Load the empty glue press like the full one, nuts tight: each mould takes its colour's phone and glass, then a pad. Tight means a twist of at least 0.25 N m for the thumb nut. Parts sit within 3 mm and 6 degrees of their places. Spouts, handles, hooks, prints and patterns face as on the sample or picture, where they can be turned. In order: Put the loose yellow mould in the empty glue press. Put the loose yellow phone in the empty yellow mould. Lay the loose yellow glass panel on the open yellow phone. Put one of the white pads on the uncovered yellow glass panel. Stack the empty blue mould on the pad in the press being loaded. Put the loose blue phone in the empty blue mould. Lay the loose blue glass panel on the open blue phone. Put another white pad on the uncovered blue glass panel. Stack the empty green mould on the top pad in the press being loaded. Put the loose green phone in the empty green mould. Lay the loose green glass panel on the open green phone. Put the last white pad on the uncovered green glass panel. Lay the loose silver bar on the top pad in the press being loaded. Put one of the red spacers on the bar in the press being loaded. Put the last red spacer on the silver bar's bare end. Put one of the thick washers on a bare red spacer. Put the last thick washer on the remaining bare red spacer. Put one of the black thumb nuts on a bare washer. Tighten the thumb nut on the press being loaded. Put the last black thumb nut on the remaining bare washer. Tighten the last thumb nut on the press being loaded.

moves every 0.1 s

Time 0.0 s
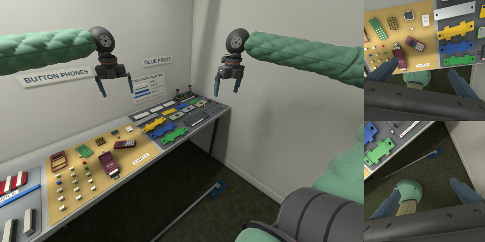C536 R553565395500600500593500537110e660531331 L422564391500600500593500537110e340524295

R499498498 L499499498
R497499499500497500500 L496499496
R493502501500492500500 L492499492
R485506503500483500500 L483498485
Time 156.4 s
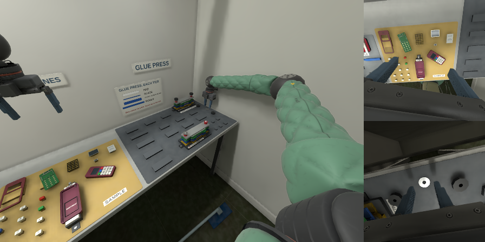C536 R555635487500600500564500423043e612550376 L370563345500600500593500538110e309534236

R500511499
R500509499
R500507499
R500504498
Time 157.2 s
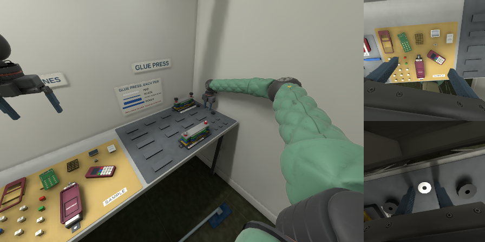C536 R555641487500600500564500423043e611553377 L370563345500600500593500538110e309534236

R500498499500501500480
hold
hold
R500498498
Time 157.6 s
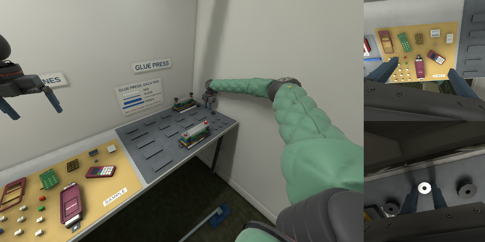C536 R555641487500600500563500423027e611553377 L370563345500600500593500538110e309534236

hold
hold
R500498499500500500495
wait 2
R500489498e490498505
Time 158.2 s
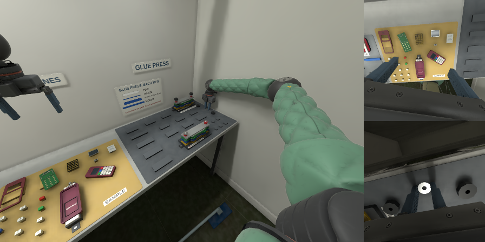C536 R555641487500600500563500423027e611553377 L370563345500600500593500538110e309534236

R500479498e491492504
R499465496500499500500
R498458490500496500500
R494460475500491500500
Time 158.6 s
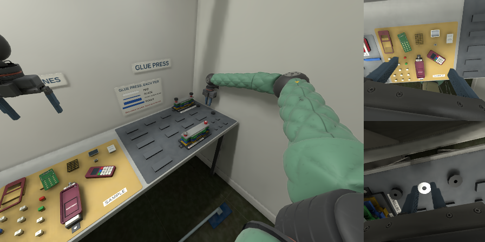C536 R555627485500600500566500425027e614548375 L370564345500600500593500538110e309534236

R490471459500486500500
R489479450500482500500e524490485
R489484448500481500500
R488486448499481500500
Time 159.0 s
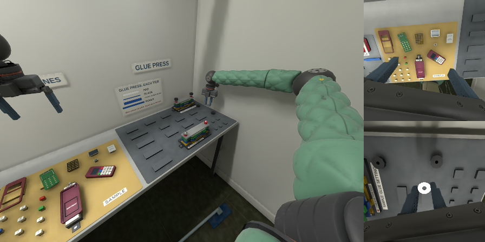C536 R550619465500600501583501444027e626543367 L370563345500600500593500537110e309534237

R488487448499481500500
R487487448499481500500e516497488
R488487446499481500500e515497488
R488486447499481500500e513497489
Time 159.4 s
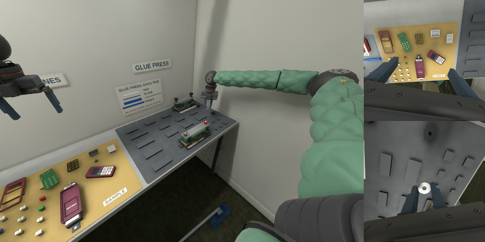C536 R545614444500600500595500468027e637541359 L370563345500600500593500537110e309534237

R488487446499481500500
R487487447500481500500
R488487448500481500500
R488488451499482500500
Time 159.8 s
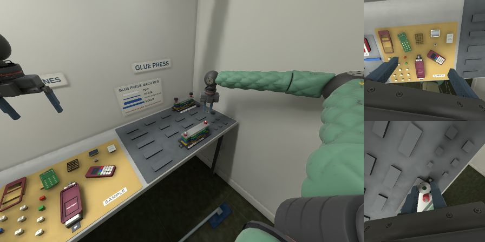C536 R540609423500600501600500495027e644542353 L370563345500600500593500537110e309534237

R490489455499484500500e505498495
R492492468499488500500e500495499
R495494479499492500500e500497500
R497497489
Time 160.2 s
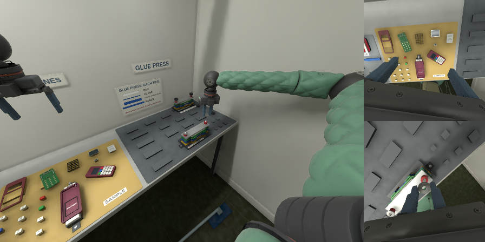C536 R537607411500600500599500510027e647541350 L370564345500600500593500538110e309534237

hold
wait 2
R500498499
R500499499
R500505499
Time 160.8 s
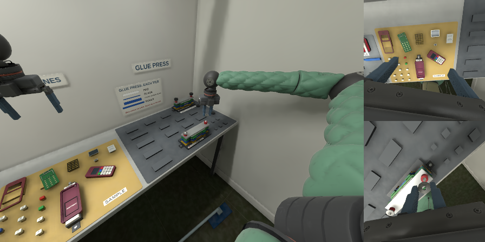C536 R537607411500600500599500510027e647541349 L370563345500600500593500538110e309534237

R500512498
R500518498
R500519499
R500517499
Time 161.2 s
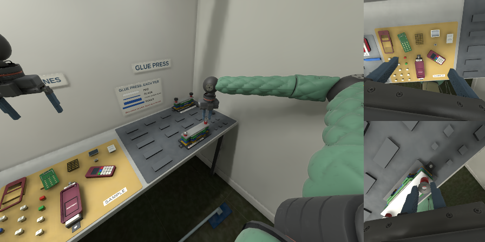C536 R537615411500600499599500510027e647544350 L370563345500600500593500538110e309534237

R500512499
R500507499
R500504498
R499501498
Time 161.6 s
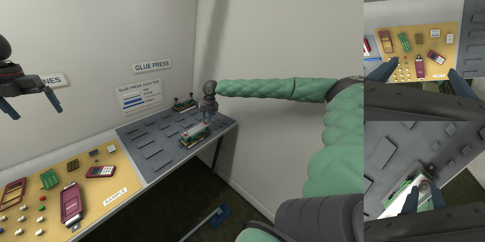C536 R537618411500600500599500510027e647545350 L370563345500600500593500538110e309534237

R499500499501500500513
hold
R500499499500500500500
hold
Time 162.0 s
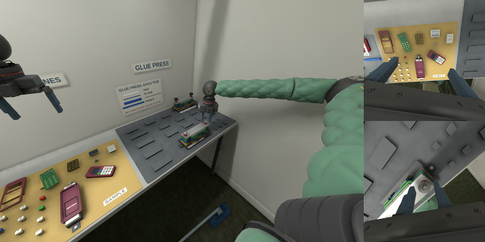C536 R537619411500600500599500510040e647545350 L370563345500600500593500538110e309534237

hold
hold
R500489499
R500480501e496492503
R500473511500496500500e491489507
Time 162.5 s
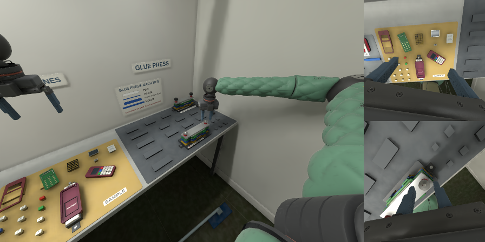C536 R537614411500600500599500511040e647544350 L370563345500600500593500537110e309534237

R499474523500492500511e487489511
R499487538500488500500e479493518
R499503548500485500500e475497522
R499511554500484500500e470500526
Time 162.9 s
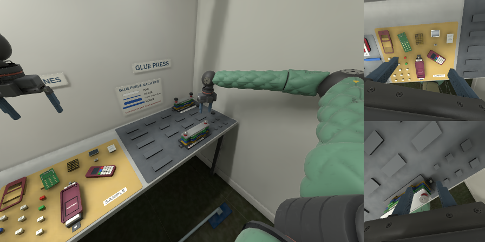C536 R537611429500600499596501529051e641541355 L370564345500600500593500538110e309534237

R499513556501483500500e466501528
R499513554501483500500e466504527
R499513554501483500500e464505527
R499513554501484500500e462507527
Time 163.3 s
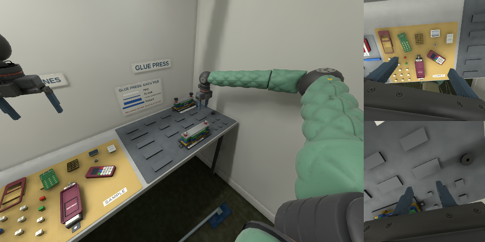C536 R536617451500600499586501551051e630542364 L370564345500600500593500538110e309534237

R499513555501483500500e458508528
R499513554501483500500e457511527
R499513555501483500500e453512527
R499513554502484500500e450513527
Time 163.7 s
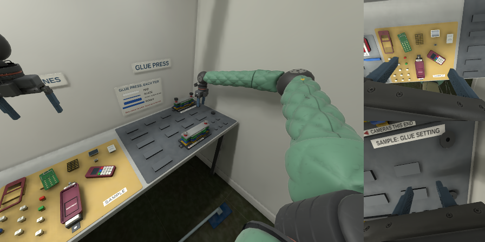C536 R536623474500600499571501570051e615545374 L370563345500600500593500538110e309534236

R499513554502484499500
R499512550501484499500
R499511545501486500500
R500509533501489500500
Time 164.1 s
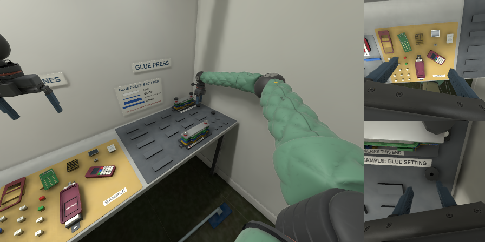C536 R536628494500600499555501583051e597551382 L370563345500600500593500538110e310534236

R501506520501493500500
R501502508
hold
R501498499
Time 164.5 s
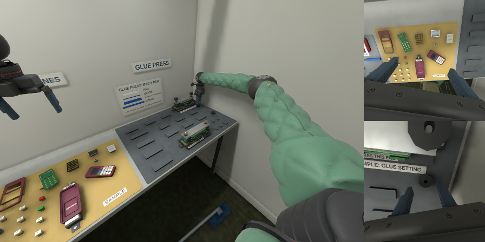C536 R536630498500600500551501586051e591553384 L370563344500600500593500538110e309534236

hold
R500499500
R500504500e483506505
R500510501
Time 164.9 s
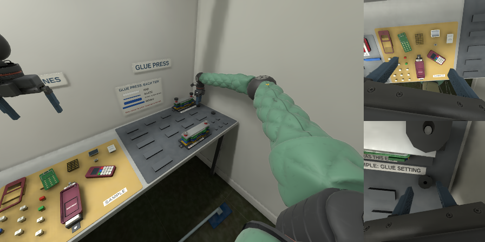C536 R536632498500600500552500586051e590554384 L370564345500600500593500537110e309534236

R500514501
R500516499
R500513498
R500509498
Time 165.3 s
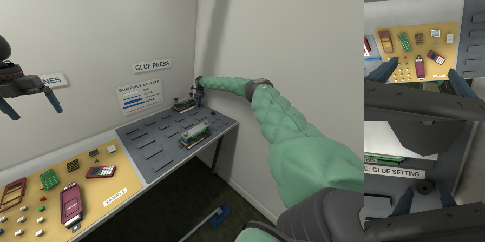C536 R537638499500600500552500586051e589557385 L370564345500600500593500538110e309534236

R500505499
R500503499
R500502499
hold
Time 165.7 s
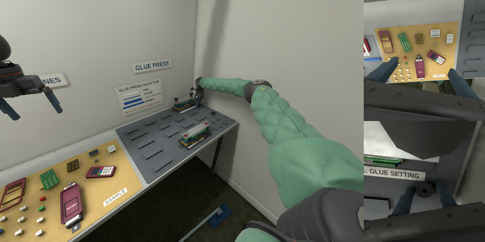C536 R536640499500600500552500586051e589559385 L370564345500600500593500538110e309534236

hold
R501498498500500500479
hold
hold
hold
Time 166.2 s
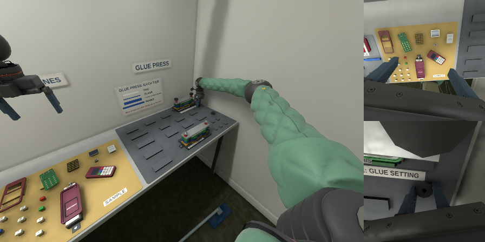C536 R537640499500600500552500586034e589559385 L370564345500600500593500538110e309534236

R500499499
hold
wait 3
R500490499
R500479498
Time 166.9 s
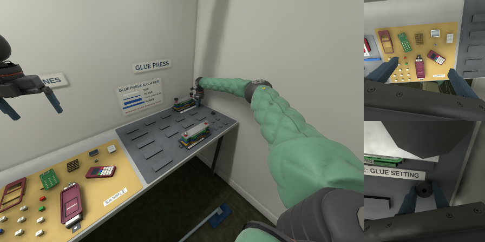C536 R536639499500600500552500586034e589558385 L370564345500600500593500538110e309534236

R500463496501499500500e494486502
R499454491500495500500e498480499
R494457475500481500500
R489470458500467500500
